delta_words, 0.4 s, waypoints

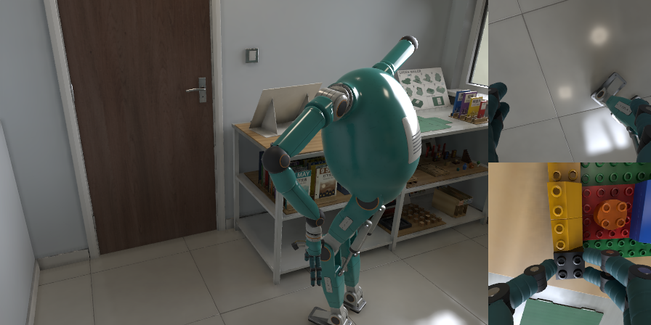R 730 640 2178, -3 100 3, -67 -4 74, 25, tips 0 -21 144, 12 21 146, -12 21 146. L 261 959 1242, 0 100 1, -8 -1 100, 126, tips 0 75 145, 12 -74 147, -12 -74 147. Base. Camera 1480, 0 38 93, 100 0 0

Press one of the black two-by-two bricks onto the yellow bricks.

R down 8 tipaway 0 close 15t500527488i500477490m500477491 L right 0 B500500500
